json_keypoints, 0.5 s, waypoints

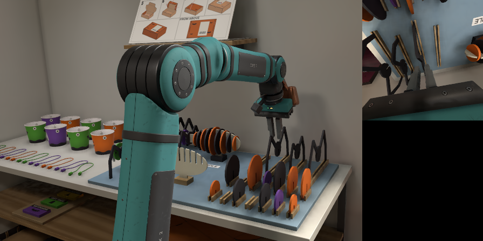R 812 5 137, 26 0 -97, -3 100 0, 13. Camera -346 -433 475, 80 56 -22, 56 -83 -6
{"arm": {"points": [781.1, 4.1, 252.8, 812.5, -11.7, 136.9, 811.6, 21.0, 136.8]}}

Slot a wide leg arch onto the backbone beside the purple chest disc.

{"arm": {"points": [781.3, 4.7, 211.2, 812.8, -13.8, 95.3, 811.9, 24.0, 95.2]}}
